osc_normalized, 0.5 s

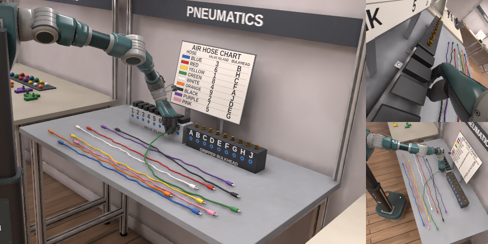R 280 -675 51, 3 3 -100, -89 -46 -4, 6, tips 12 37 124, 23 58 126, 5 57 126, -10 42 56, -22 41 51. Base. Camera -1469 -255 714, 91 -25 -32, -25 -97 6

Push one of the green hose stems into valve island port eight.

[-0.099, 0.059, -0.023, 0.011, 0.005, 0.134, 1.00, 0.000, 0.000, 0.000, 0.000, 0.000, 0.000, 0.000, 0.000, 0.000, 0.000, 0.000, 0.000, 0.000, 0.000, 0.000, 0.006, -0.006, 0.007]
